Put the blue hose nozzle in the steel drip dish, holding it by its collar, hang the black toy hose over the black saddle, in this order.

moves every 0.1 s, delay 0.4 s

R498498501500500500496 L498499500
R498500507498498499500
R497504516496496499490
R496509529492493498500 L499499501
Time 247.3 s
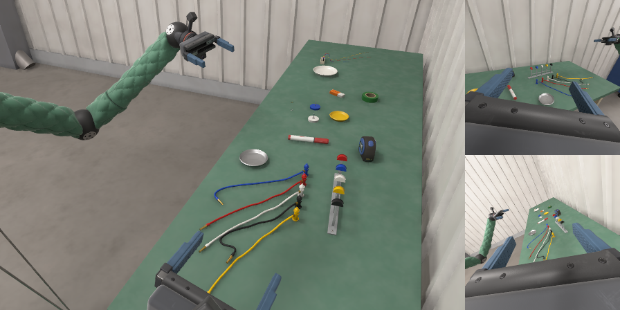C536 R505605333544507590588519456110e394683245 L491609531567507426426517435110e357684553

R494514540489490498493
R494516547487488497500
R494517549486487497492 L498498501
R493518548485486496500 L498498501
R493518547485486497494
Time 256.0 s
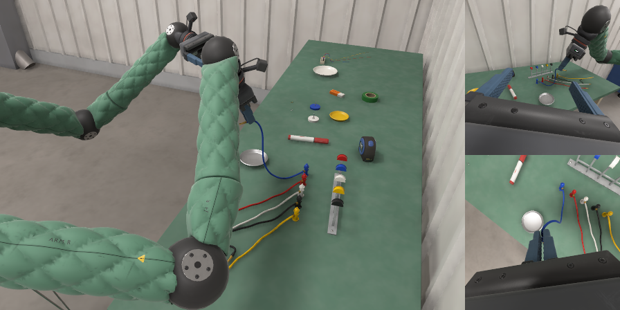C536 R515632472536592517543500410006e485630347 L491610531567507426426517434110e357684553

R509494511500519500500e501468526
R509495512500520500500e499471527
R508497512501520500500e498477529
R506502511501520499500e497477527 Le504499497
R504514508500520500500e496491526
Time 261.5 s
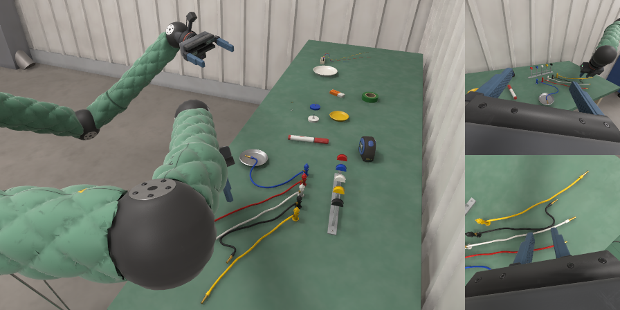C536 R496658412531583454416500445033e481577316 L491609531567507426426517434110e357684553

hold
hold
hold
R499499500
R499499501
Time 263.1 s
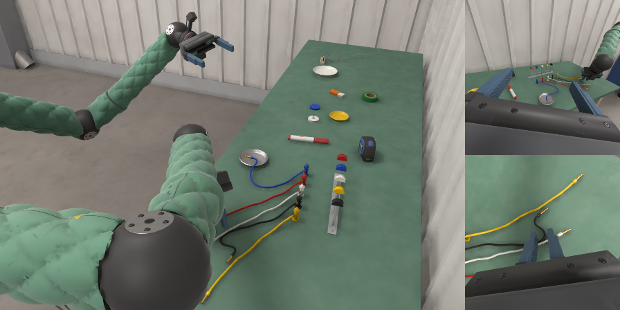C536 R495669403530582451415500447020e481582310 L491609531567507426426517434110e357684553

R499500499500500500480
hold
hold
hold
hold
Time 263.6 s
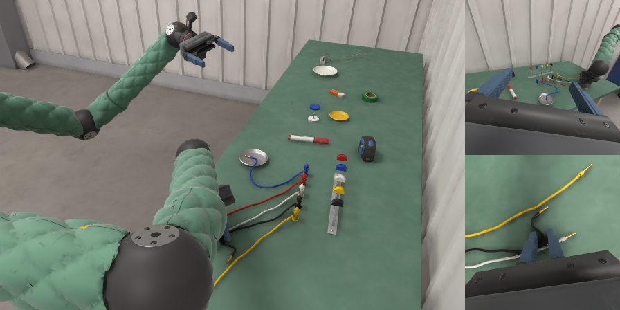C536 R496676401530582451415500447020e481586309 L491609531567507426426517434110e357684553

hold
hold
R500490500
R502478500
R506466502501496501500
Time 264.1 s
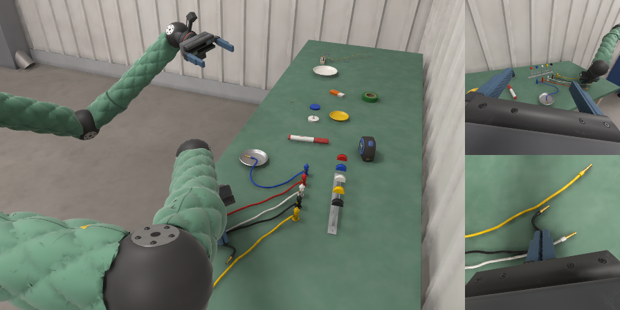C536 R496676401530582451415500447004e481586309 L491609531567507426426517434110e357684553

R509461503502492503500e495481492
R512463503503487505500
R514469504504484506500 L499498499
R514474503505483506500
R514475503505483507500
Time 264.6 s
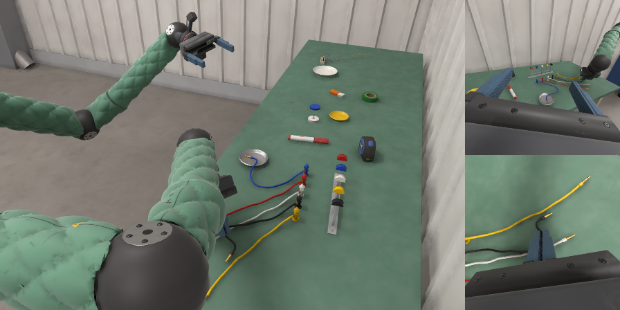C536 R498667401531583453417499444004e480583308 L491609531567507426426517435110e357684553

R513474503505483507500
R513474503505482507500
R514474504505482506500e494496487
R514475504505483506500e495496490
R515476505504483507500
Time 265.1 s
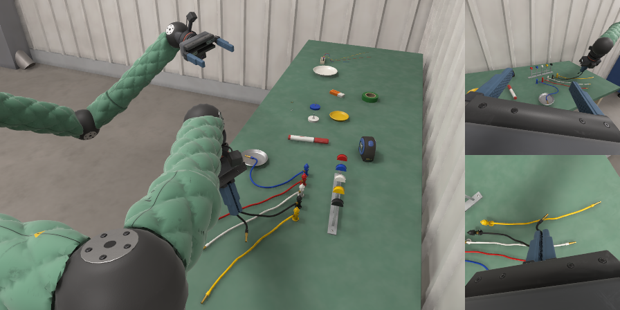C536 R505653404532589468437495423004e476576299 L491609531567507426426517434110e357684553

R516477505503482508500
R518480505503482507500 L499499500
R520481505502483507500
R522483506501483508500
R523485507500482508500
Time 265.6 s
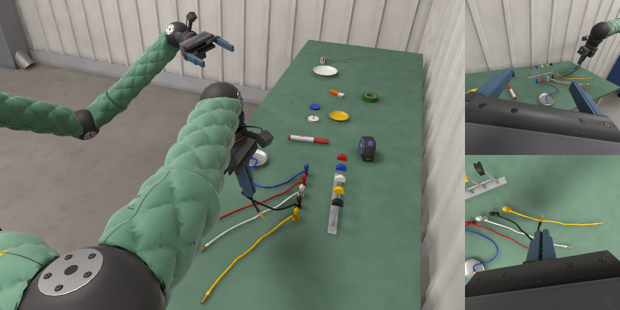C536 R513640406527595485465496406004e472573291 L491609531567507426426517434110e357684553

R523487507499483508500
R524487506499483508500e509499521
R524487507499483508500
R525487506499482507500
R525488506499482508500
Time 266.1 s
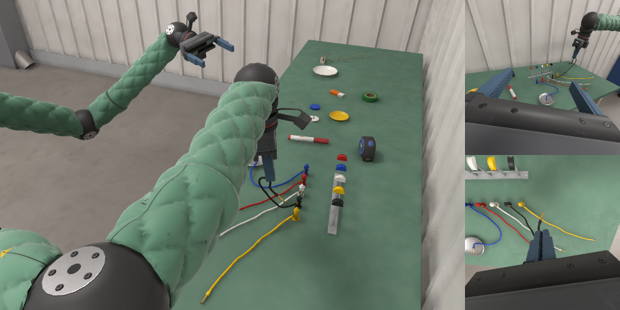C536 R525632409516599494497495400004e473574292 L491609531567507426426517434110e357684553

R525488506499482508500
R523490506498483507500
R522492505497483507500
R521494505496483507500
R520495505495482506500
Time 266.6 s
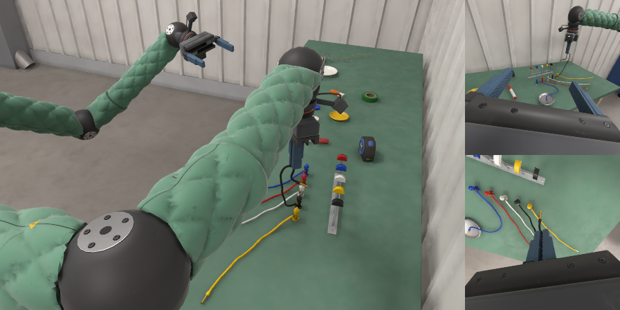C536 R538626413502600495529495404003e476573302 L491609531567507426426517434110e357684553

R518498505494482505500
R518499504494483506500
R517501503494483506500
R517501502494483505500
R517503501493483504500
